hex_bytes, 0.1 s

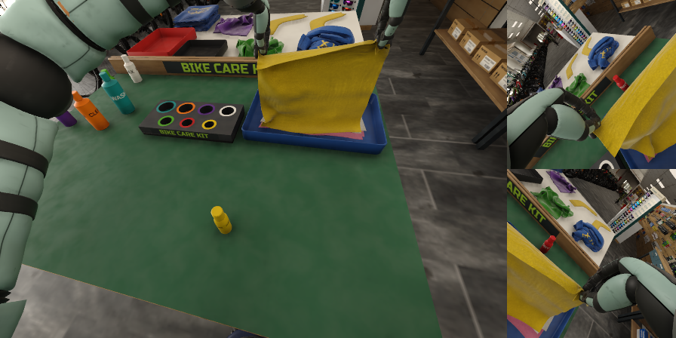R 217 155 385, 0 100 2, 22 -2 98, 0, tips 16 39 103, 18 53 104, 4 41 105. L 0 173 433, 0 100 2, -22 2 -98, 0, tips 16 -46 100, 18 -52 104, 4 -37 103. Base. Camera 358, -7 79 61, 100 9 0

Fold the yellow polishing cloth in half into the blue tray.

8018468497EC8057FFFFF8008008008008008008008008007FE7BD83D8127F7805FFF800800800800800800800800800800800800
